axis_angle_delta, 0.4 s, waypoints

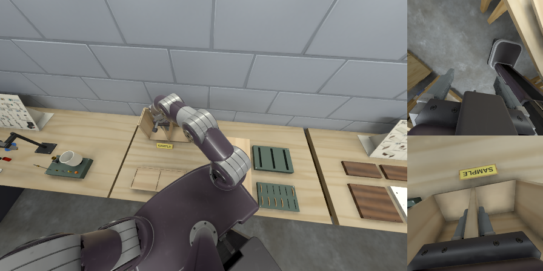R 577 -112 931, 6 -4 -100, 63 78 1, 19. L 105 463 1079, 0 0 -100, 1 -100 0, 94. Base. Head -34 60. Camera -2 -36 1738, 41 -28 -87, -57 -82 0

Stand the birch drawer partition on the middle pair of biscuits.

right position: -0.2 0.1 -0.8; rotation: -0.61 0.78 0.09 0.4; gripper: 0.0
left position: 0.0 0.0 0.0; rotation: 0.12 0.28 -0.95 0.4
base: 0.0 0.0 0.0
